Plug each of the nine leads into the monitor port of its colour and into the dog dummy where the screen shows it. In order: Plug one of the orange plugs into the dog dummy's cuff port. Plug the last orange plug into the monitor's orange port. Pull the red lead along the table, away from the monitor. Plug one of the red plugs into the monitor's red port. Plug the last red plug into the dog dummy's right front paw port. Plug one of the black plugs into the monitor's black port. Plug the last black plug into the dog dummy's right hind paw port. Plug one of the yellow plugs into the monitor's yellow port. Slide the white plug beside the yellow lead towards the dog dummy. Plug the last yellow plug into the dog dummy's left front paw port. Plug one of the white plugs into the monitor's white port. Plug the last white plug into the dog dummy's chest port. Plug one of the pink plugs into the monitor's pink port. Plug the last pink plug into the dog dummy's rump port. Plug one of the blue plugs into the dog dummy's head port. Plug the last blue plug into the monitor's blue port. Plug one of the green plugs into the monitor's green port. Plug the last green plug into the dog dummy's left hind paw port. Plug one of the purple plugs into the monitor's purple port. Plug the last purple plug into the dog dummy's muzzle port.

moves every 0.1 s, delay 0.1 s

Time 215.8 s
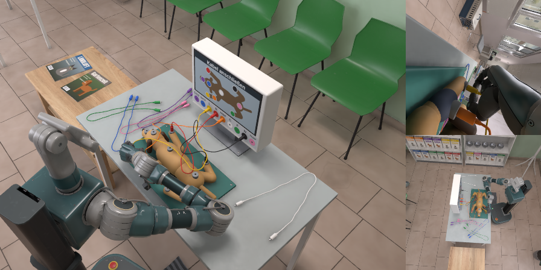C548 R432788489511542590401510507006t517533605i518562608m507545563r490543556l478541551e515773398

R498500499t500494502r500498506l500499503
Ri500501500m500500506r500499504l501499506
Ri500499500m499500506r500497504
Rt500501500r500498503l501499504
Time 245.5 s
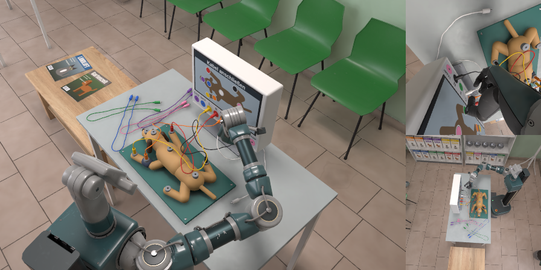C548 R536751484523543587469588465013t517527606i518567608m506543575r490540566l479539560e548736380

R501497486502513514500
R501497487502513515500
R501498486501513515500
R501498486500513515500
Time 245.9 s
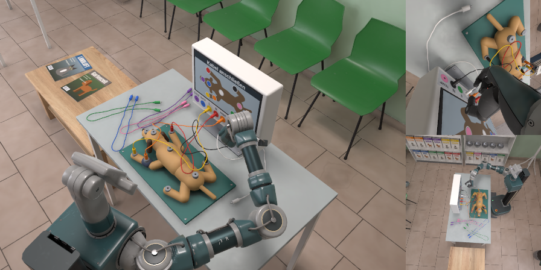C548 R538750478530546583442579477013t517527606i518567608m506543575r490540566l479539560e551739373

R501497487500513515500
R501498487499513515500
R501499487498513514500
R501499487498513514500
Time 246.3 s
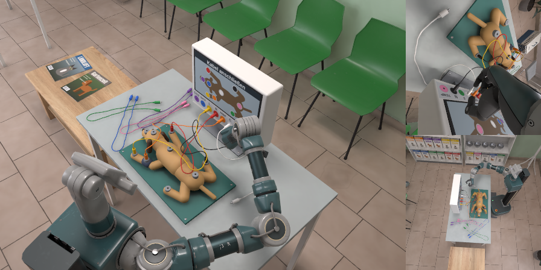C548 R539750472534554577424564489013t517527606i518567608m506543575r490540566l479539560e552740368

R501499487498513515500
R501499488497513515500
R501500488496512514500
R501500488496512514500
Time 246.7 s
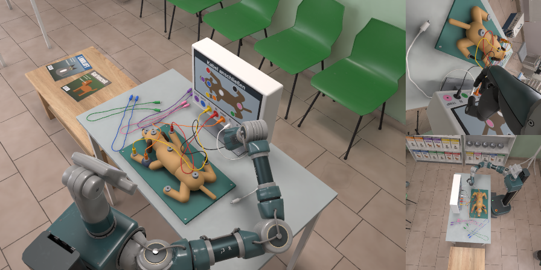C548 R540750466535565568411546503013t517527606i518567608m506543575r490540566l479539560e554741365

R501501488495513514500
R501503488494513514500
R500504489494512514500
R501505489494512514500
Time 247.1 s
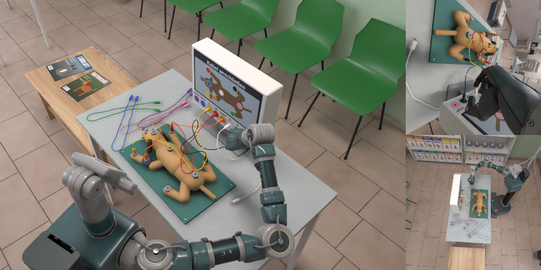C548 R541752461532576556405527516013t517527606i518567608m506543575r490540566l479539560e554742361

R502506490493512514500
R501507490493512514500
R500508490492512514500
R501509490492512513500
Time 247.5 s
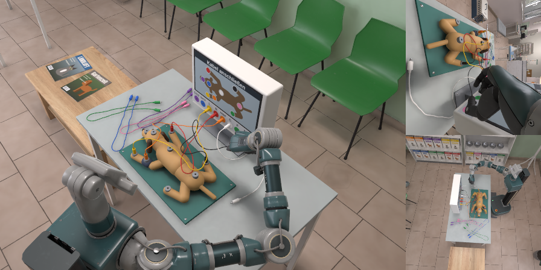C548 R541755457523587544405510531013t517527606i518567608m506543575r490540566l479539560e555744358

R501510490491512513500
R501511491491512513500
R501512491490511513500
R501514491490511512500
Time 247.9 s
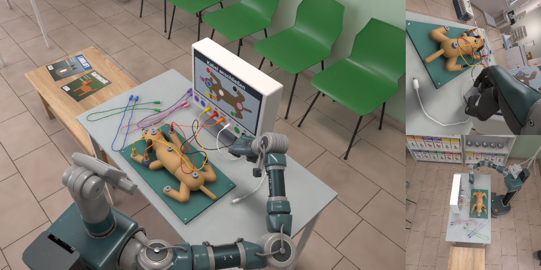C548 R542760452512595529411497546013t517527606i518567608m506543575r490540566l479539560e555746356

R502514491489511512500
R502515491489511512500
R502516491488511511500
R501517491488511511500
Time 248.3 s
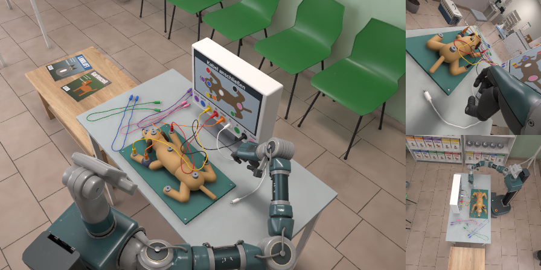C548 R543766448498599512421491561013t517527606i518567608m506543575r490540566l479539560e555748354

R501518491488511511500
R502518491488511511500
R502517491488511510500
R502517492487511510500
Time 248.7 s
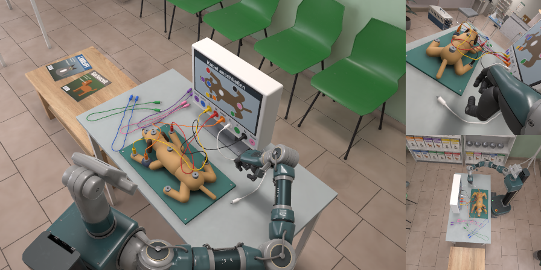C548 R544774444482598497433491574013t517527606i518567608m506543575r490540566l479539560e555750353

R501518491487511511500
R501519491487511511500
R502521491488510510500
R501526493491508507500
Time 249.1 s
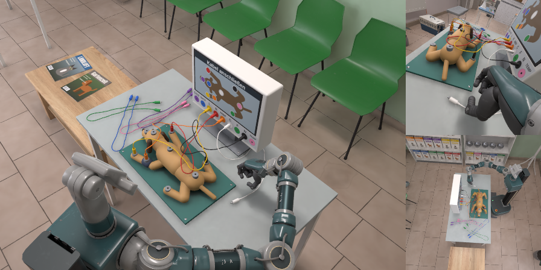C548 R544782440466592483447496585013t517527606i518567608m506543575r490540566l479539560e555753352

R500530495494506505500
R499528497496503502500
R499523499
R499513499
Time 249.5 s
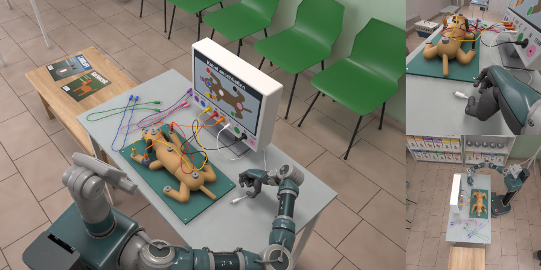C548 R544793438458588478453500588013t517527606i518567608m506543575r490540566l479539560e554756351

hold
hold
R498499500
hold
hold
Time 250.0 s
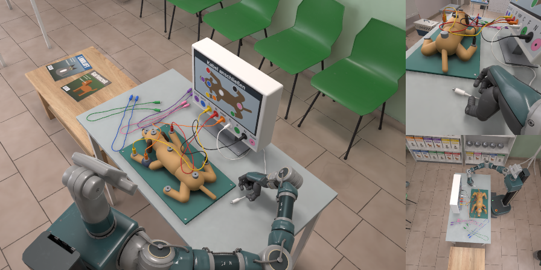C548 R544795438459588478453500588013t517527606i518567608m506543575r490540566l479539560e554757351

R492502497
R486506494500501500500
R482512492
R483516492
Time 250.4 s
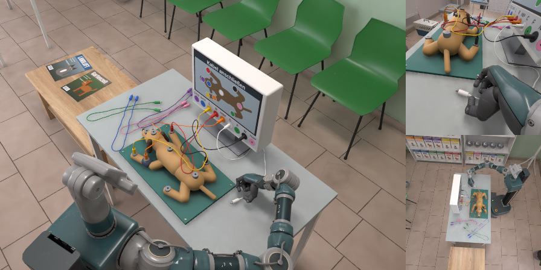C548 R541797436459588478454500589013t517527606i518567608m506543575r490540566l479539560e554757349

R488516495
R495515498
R498512500
R499509500
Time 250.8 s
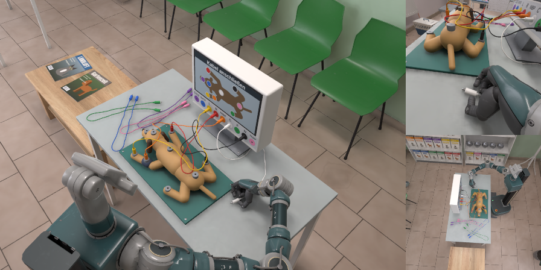C548 R537804435458588478454500589013t517527606i518567608m506543575r490540566l479539560e553760346

R499504500
hold
hold
Rt500502500i500498500
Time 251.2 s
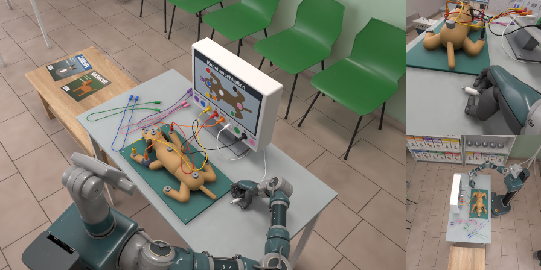C548 R537805435458588478454500589013t517527606i518566607m506543575r490540566l479539560e553760346

R499502499t500505500i500495500
hold
Ri500496501
Ri500496501
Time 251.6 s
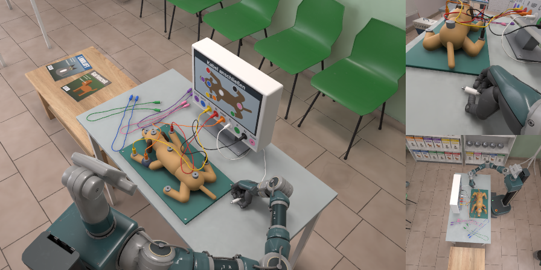C548 R537805435458588478454500589007t518531606i518562607m506543574r490540566l479539560e553760346

Rt499502501i500496501
Ri500496501
Rt500499500i500500501
Rt500505497i501495497m500501499r500500499l500500499
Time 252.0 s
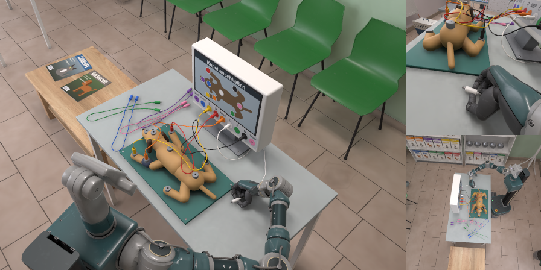C548 R537805435458588478454500589003t518533607i518559608m506543574r490540566l479539560e553760346

Rt501511495i502489494m500500497r500500497l500500497
Rt502515493i503486492m500500497l501500497
Rm500500497r500500497
Rm500500497r500500497l501501497
